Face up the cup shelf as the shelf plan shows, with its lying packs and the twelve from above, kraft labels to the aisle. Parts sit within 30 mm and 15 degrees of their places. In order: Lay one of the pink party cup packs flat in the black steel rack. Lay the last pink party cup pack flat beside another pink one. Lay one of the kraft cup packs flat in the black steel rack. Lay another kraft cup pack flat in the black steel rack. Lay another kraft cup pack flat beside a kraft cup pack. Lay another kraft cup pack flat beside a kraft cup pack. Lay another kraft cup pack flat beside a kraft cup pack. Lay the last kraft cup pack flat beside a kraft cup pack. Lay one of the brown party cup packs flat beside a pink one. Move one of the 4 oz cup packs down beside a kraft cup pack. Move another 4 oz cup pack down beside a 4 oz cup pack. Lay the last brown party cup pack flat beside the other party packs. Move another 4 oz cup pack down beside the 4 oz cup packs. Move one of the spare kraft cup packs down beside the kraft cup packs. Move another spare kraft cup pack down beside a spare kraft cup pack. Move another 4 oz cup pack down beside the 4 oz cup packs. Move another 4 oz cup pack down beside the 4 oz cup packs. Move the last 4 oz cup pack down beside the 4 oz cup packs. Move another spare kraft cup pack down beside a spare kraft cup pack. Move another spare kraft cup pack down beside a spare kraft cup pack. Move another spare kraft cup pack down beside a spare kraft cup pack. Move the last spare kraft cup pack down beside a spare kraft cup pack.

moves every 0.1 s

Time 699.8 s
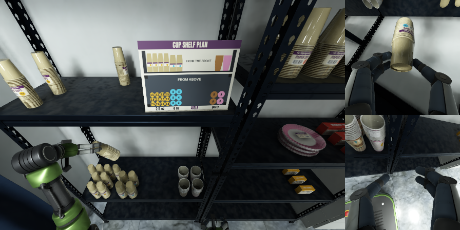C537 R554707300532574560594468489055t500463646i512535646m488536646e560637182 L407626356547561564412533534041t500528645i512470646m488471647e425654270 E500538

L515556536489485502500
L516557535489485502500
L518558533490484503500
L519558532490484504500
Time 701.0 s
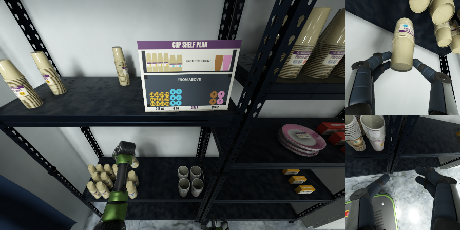C537 R554707300532574560594468489055t500463646i512535646m488536646e560637182 L426688386500584554406518472041t500528645i512470646m488471647e443654275 E500538

L525561512493484510500
L524558508493484510500
L521551503494486509500
L516540498495489507500
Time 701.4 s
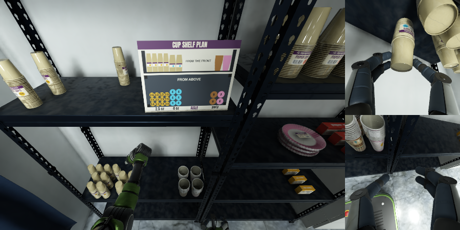C537 R554707299532574560594468489055t500463646i512535646m488536646e560637181 L433706389483587546410506456041t500528645i512470646m488471647e449650285 E500538

L510526496496493505500
L505513496
hold
L500501498t500487497m500513496
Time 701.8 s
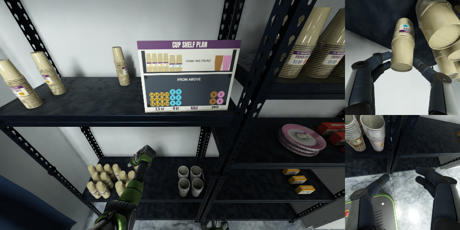C537 R554707299532574560594468489055t500463646i512535646m488536646e560637181 L435713388476588542413500450041t500528645i512470646m488471647e451647289 E500538

hold
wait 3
L499499500
hold
hold
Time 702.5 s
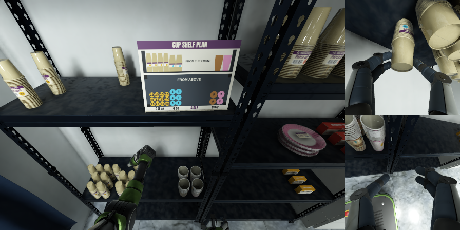C537 R554707299532574560594468489055t500463646i512535646m488536646e560637181 L435713388476588542413500451041t500529645i512471646m488472646e451647290 E500538

hold
L496504497501500500500
L493508494501499501500
L489510492502499501500
